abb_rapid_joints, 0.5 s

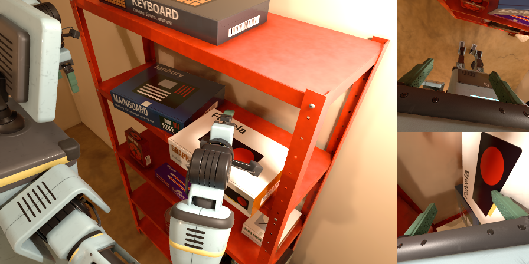R joints 28 79 31 117 -78 69 -90, 424 -405 1338, 80 46 -39, -34 -20 -92, 108. L joints 157 38 -91 113 -38 101 -100, 258 144 1337, 0 0 -100, 0 -100 0, 110. Torso joints 494. Camera -6 -733 1822, 53 53 -66, 70 -71 -1
T_ROB_R: MoveAbsJ [28.5,78.8,30.7,116.6,-78.0,68.9,-89.8], vmax, fine, tool0;
T_ROB_R: g_MoveTo 107.6;
T_ROB_L: MoveAbsJ [157.3,38.0,-91.5,113.4,-37.6,101.0,-99.9], vmax, fine, tool0;
T_ROB_L: g_MoveTo 110.0;
Set_torso [493.8];

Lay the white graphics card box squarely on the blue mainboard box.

T_ROB_R: MoveAbsJ [30.1,81.4,30.1,114.8,-74.7,69.0,-90.1], vmax, fine, tool0;
T_ROB_R: g_MoveTo 110.0;
T_ROB_L: MoveAbsJ [157.5,38.1,-91.4,113.4,-37.5,101.0,-99.8], vmax, fine, tool0;
